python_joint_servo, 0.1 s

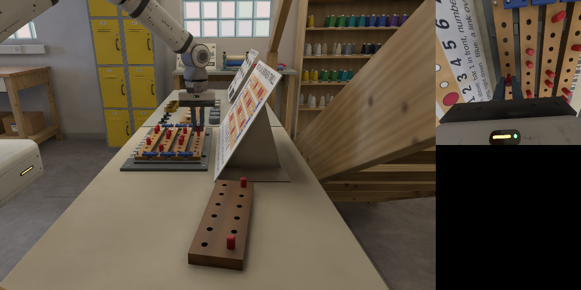R joints -39 49 80 0 51 129, 554 406 67, 0 1 -100, -100 0 0, 12. Torso joints 536. Camera 636 -512 348, -2 94 -35, 100 2 -1
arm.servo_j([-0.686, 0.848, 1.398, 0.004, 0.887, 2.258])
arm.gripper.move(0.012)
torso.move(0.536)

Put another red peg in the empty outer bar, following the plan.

arm.servo_j([-0.687, 0.849, 1.398, 0.003, 0.886, 2.259])
arm.gripper.move(0.000)
